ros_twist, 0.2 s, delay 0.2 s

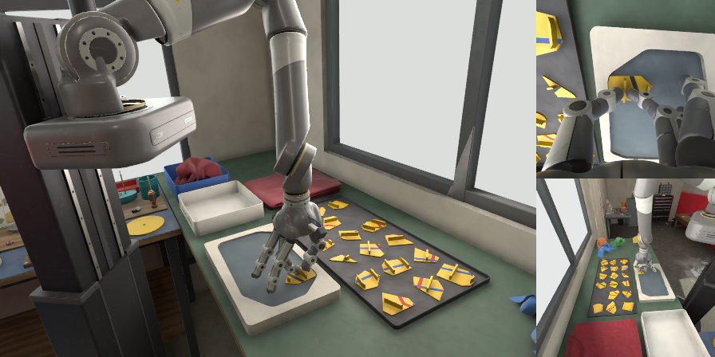R 384 120 52, 0 0 -100, -82 -57 0, 3, tips 0 -16 175, 30 95 176, 0 11 178, -30 107 171. Base. Camera 470 -570 560, -20 91 -36, 98 18 -8

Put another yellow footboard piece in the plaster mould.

twist: {linear: {x: 0.016, y: 0.015, z: 0.079}, angular: {x: 0.00, y: -0.01, z: 0.30}}
gripper: {position: 0.019}
thumb: {thumb_x: 0.000, thumb_y: 0.005, thumb_z: 0.003}
index: {index_x: 0.000, index_y: 0.028, index_z: -0.020}
middle: {middle_x: 0.000, middle_y: 0.000, middle_z: 0.000}
ring: {ring_x: 0.000, ring_y: 0.024, ring_z: -0.023}
cmd_vel: {linear: {x: 0.000, y: 0.000}, angular: {z: 0.00}}
